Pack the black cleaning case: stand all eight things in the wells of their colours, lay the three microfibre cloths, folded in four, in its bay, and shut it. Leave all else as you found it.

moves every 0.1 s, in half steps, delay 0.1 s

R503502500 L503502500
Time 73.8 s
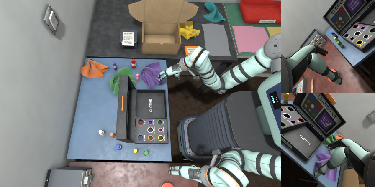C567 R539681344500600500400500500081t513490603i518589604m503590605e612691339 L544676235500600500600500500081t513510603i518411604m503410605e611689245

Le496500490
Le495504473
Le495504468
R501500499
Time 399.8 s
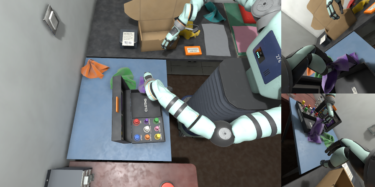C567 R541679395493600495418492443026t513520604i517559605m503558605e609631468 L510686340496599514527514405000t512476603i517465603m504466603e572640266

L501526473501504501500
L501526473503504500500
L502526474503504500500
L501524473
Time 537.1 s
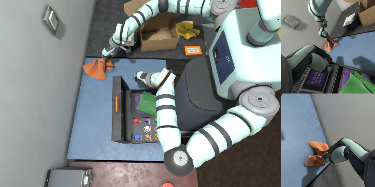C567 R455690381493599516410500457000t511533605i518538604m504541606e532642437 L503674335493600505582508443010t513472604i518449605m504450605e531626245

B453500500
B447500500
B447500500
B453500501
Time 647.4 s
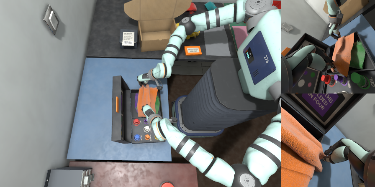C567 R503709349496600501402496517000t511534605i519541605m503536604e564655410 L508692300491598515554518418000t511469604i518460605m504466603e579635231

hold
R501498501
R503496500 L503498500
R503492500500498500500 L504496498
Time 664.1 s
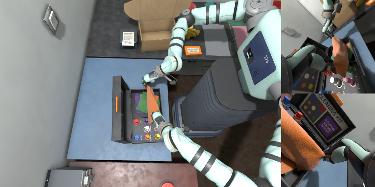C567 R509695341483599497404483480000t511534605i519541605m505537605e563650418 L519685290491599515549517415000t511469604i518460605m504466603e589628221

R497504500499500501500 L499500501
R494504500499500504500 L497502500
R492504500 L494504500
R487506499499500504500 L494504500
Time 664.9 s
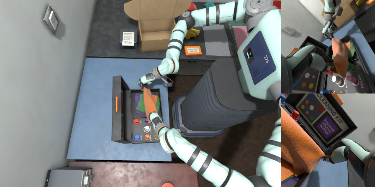C567 R503697339477597495405477480000t511534605i519541605m505537605e564652416 L516686289492598515549517414000t511469604i518460605m504466603e588630223

R486510497499498507500 L493504499
R487510496497498506500 L493504499
R490510496497500506500 L494504500499502501500
R490510496499502507500 L496504499
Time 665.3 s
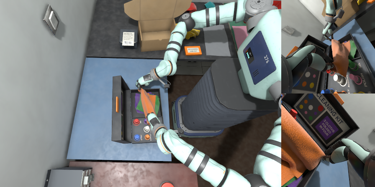C567 R500699338473596494406473480000t511534605i519541605m505537605e564653414 L513687289492599515548517414000t511469604i518460605m504466603e586631224

R490512496499500507500 L497504497
R493512496499500507500 L497504497
R493512496499500507500 L496504499500502500500
R493512496497500506500 L496504499
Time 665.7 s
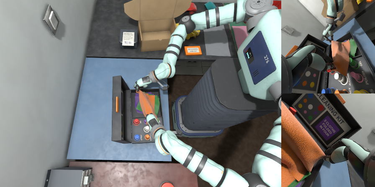C567 R497701337468595494407468480000t511534605i519541605m505537605e564655412 L512688288492599515547517414000t511469604i518460605m504466603e586632224

R493512496497500506500 L496504499
R493510496500500506500
R496508496500500506500 L500502500
R499506499 L500502500
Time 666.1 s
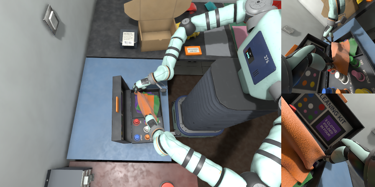C567 R495703335465593493409464480000t511534605i519541605m505537605e565656409 L511689287492599515547517413000t511469604i518460605m504466603e585633225

R500506500499500501500 L500502500
hold
hold
R501500501
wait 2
R506496503 L504498501
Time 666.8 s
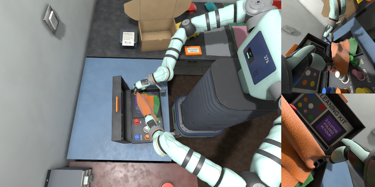C567 R494704335464593492409463481000t511534605i519541605m505537605e565657408 L511689287492599515547517413000t511469604i518460605m504466603e585633225

R507490504500500497500 L506496503
R511484505501500493500 L509494503
R519476507501500490500e489476512 L511490503499498499500
R521466509503500489500 L514486503
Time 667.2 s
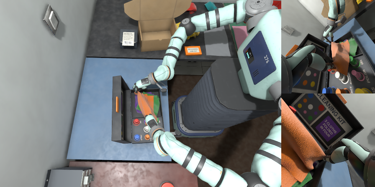C567 R496702335466594493408465480000t511534605i519541605m505537605e565656410 L511688287492599515547517413000t511469604i518460605m504466603e586633224

R524462509503500486500 L516486504499498499500
R523462508503500486500 L516486504497498500500e501476496
R526462508503500486500 L516484504496498499500
R528464508503500486500 L520486505497498497500
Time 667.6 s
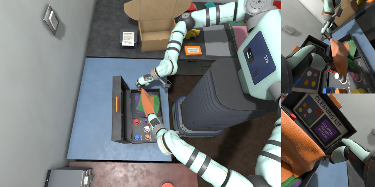C567 R501694337475597494405475480000t511534605i519541605m505537605e563650413 L514685287492599513549516414000t511469604i518460605m504466603e587628223

R533468506504500487500 L523486505499498499500
R537472508503502489500 L526488502499498499500
R543474508503502489500 L528490502499498499500
R544478506501502490500 L531490505497498497500
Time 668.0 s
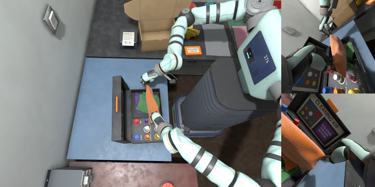C567 R508686338484599497403484480000t511534605i519541605m505537605e562647416 L519682288493599512550513415000t511469604i518460605m504466603e589624221

R545478507503502491500 L533490504497498497500
R547480506503502491500e495480509 L533492504499498499500
R547480506501502490500 L533494506499498499500
R547480506501502490500 L533494504497496497500
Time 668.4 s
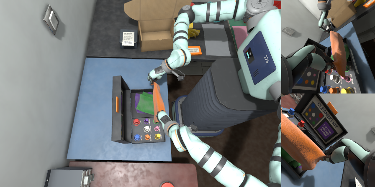C567 R518681340491600498402491481000t511534605i519541605m505537605e561644418 L525679288494599510552512415000t511469604i518460605m504466603e593620218

R547480506501502490500 L533492504
R545484505503502491500 L533494506496498499500
R544490503503502491500 L531496505
R543496505503500491500 L531500505497498497500
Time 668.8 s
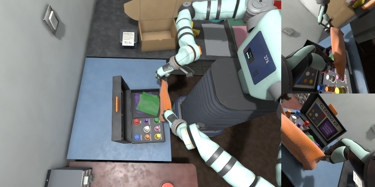C567 R528677341497600499402497482000t511534605i519541605m505537605e561641420 L532678289495600508554509416000t511469604i518460605m504466603e596617217

R540502505501500493500 L531502505496498496500
R538508503500500494500 L530504504
R538510503500500494500 L530506504497498497500
R540510502501500496500 L530506504496498496500
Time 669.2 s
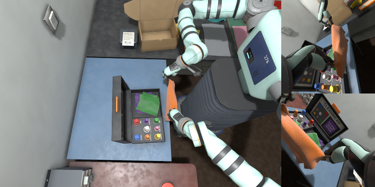C567 R536676341502600500402502482000t511534605i519541605m505537605e560640420 L538678289497600505555506417000t511469604i518460605m504466603e599615215

R540510502501500496500 L530504504494498497500
R538510503500500494500 L530506504
R535512503500500494500 L530506504497498497500
R531516502501500496500 L524508504496498496500
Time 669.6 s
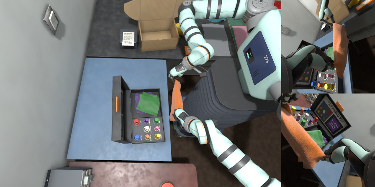C567 R546679341506600501402506483000t511534605i519541605m505537605e560640420 L545679290498600502557503418000t511469604i518460605m504466603e601614215

R526520502 L518512504
R514526503500500497500 L514514505
R509532503 L510516504
R506534503 L506516503
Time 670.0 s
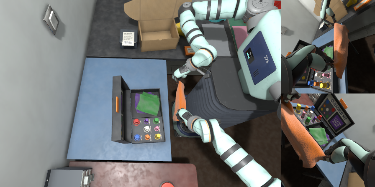C567 R551683342508600501402508483000t511534605i519541605m505537605e561642420 L549681290500600500557500418000t511469604i518460605m504466603e602614214

R503536503 L504516504
R503536503 L502518504
R503536503 L502518504
R503536503 L504518504
